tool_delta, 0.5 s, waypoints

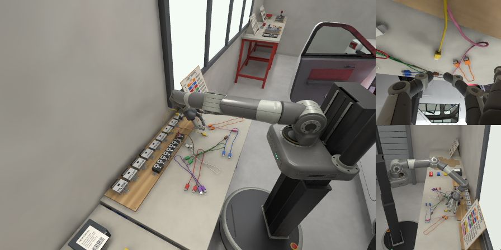R 98 861 999, 62 78 -11, 19 -1 98, 23, tips 0 -24 175, 30 124 157, 0 22 178, -30 122 159. Base. Camera 951, 0 65 76, 100 1 0

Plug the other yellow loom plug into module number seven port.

R541499554499498497501t500500500i500501500m500499500r500503497 B500500500
